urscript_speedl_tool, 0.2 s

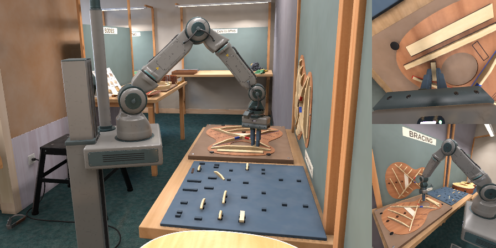R 289 444 1417, 0 100 1, -85 -1 53, 11. Base. Camera 482, -1 24 97, 100 3 0

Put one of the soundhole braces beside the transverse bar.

speedl(in_tool([0.002, 0.001, 0.020, 0.00, 0.00, 0.00]), a=5)
rq_move(236)
set_base([0.000, 0.000, 0.00])
